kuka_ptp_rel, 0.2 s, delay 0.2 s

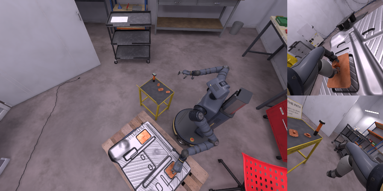R joints 82 87 -97 132 25 -37 69, 502 -302 655, 40 9 -91, 90 15 41, 78, tips 15 0 124, 23 93 126, 6 93 125, -10 40 66, -22 39 60. L joints -55 -1 70 116 6 -49 56, -54 674 498, -4 34 -94, 12 -93 -34, 15, tips 14 -29 124, 23 -58 125, 6 -60 125, -10 -43 55, -22 -42 51. Torso joints 356. Base. Camera 121 878 1902, 38 -40 -84, -75 -66 -2

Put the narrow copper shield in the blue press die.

R: GRIP(77.7)
L: PTP_REL {A1 0.09, A2 -0.04, A3 -0.07, A4 -0.11, A5 -0.12, A6 0.11, A7 0.01}
L: GRIP(0.7)
